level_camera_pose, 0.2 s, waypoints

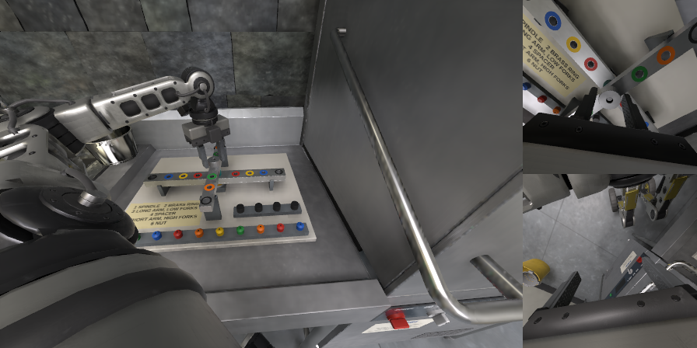R 324 121 -137, 0 100 0, -77 0 64, 110. L -143 290 438, 1 100 0, 74 0 67, 44. Base. Head 40 38. Camera 418, 0 62 79, 100 0 0
R581530216500600500423500564110 L464573360501600500574500567044 B500500500 E500500

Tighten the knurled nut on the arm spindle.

L464573360500600500535500594044 E499500
